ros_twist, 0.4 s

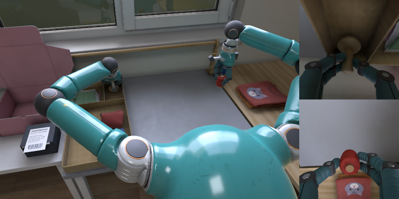R 475 -228 164, -1 -1 -100, 100 -1 -1, 32, tips 0 -25 145, 12 24 146, -12 24 146. L 686 270 73, 60 0 -80, 0 100 0, 11, tips 0 14 145, 12 -14 146, -12 -15 146. Base. Camera -226 253 721, 74 -15 -65, -20 -98 0

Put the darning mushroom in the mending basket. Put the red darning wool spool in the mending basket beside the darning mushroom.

right_twist: {linear: {x: 0.000, y: 0.000, z: 0.000}, angular: {x: 0.00, y: 0.00, z: 0.00}}
right_gripper: {position: 0.017}
right_thumb: {thumb_x: 0.000, thumb_y: 0.000, thumb_z: 0.000}
right_index: {index_x: 0.000, index_y: 0.000, index_z: 0.000}
right_middle: {middle_x: 0.000, middle_y: 0.000, middle_z: 0.000}
left_twist: {linear: {x: 0.001, y: 0.000, z: -0.012}, angular: {x: 0.00, y: 0.00, z: 0.00}}
left_gripper: {position: 0.000}
left_thumb: {thumb_x: 0.000, thumb_y: 0.000, thumb_z: 0.000}
left_index: {index_x: 0.000, index_y: 0.000, index_z: 0.000}
left_middle: {middle_x: 0.000, middle_y: 0.000, middle_z: 0.000}
cmd_vel: {linear: {x: 0.000, y: 0.000}, angular: {z: 0.000}}
